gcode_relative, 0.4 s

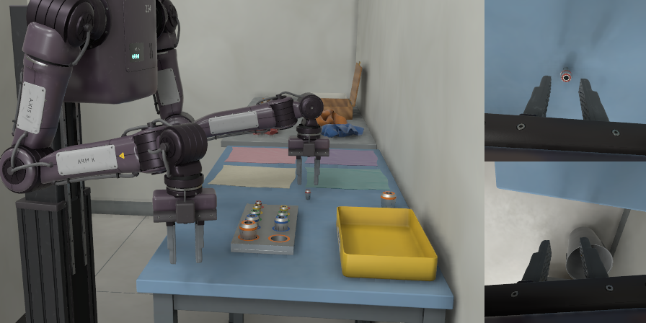R 342 -300 75, 0 1 -100, 93 37 0, 35. L 469 343 57, 1 0 -100, 98 17 0, 34. Base. Camera 697 -1256 493, -25 94 -23, 97 25 0

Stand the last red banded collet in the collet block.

T2 G91 G1 X0.1 Y1.5 Z-1.5
